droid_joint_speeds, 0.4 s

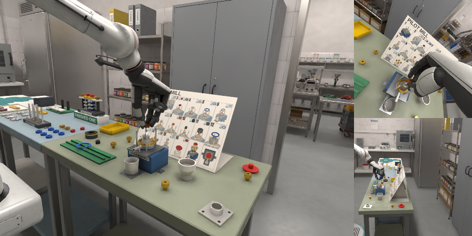R joints 28 -9 125 21 39 -60, 523 -147 174, 1 0 -100, 100 1 1, 12, tips 22 49 176, 34 85 178, 9 79 178, -15 61 79, -31 60 72. Torso joints 514. Base. Camera 3 -631 371, 80 55 -25, 57 -82 5

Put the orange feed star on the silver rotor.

[0.00, 0.02, 0.02, 0.04, -0.03, -0.03, 1.00, 0.000, 0.000, 0.000, 0.000, 0.000, 0.000, 0.000, 0.000, 0.000, 0.000, 0.000, 0.000, 0.000, 0.000, 0.000, 0.000, 0.000, 0.000, 0.000]
